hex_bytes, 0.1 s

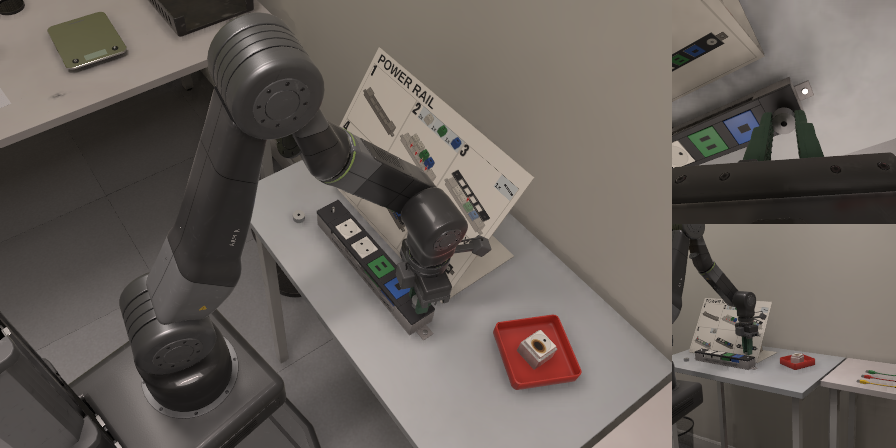R 150 929 540, 0 100 0, 26 0 -96, 22. Camera 1005, 0 80 61, 100 0 0

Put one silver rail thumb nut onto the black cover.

7FF7F882E800800800FD5
